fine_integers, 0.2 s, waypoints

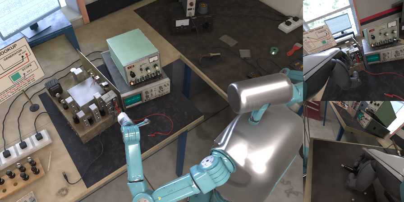R 188 -527 3, -10 16 -98, 86 52 0, 14, tips 17 27 106, 17 67 107, 6 44 74. L 526 264 274, 16 -42 -89, -99 0 -17, 11, tips 17 -28 106, 18 -65 107, 6 -43 74. Base. Camera -91 663 1389, 45 -40 -80, -71 -70 -5
18803,-52652,300,-14613,-25903,-1424,1363,1697,2685,10598,1738,6730,10733,619,4365,7383,52602,26404,27440,20032,-20793,6299,1086,1733,-2835,10643,1774,-6513,10748,585,-4329,7395,0,0,0

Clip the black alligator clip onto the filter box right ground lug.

18806,-52631,310,-14616,-25895,-1436,1182,1744,2933,10595,1786,6535,10735,643,4364,7351,52599,26399,27439,20031,-20793,6301,1104,1803,-2818,10621,1765,-6513,10741,580,-4323,7398,1,4,0
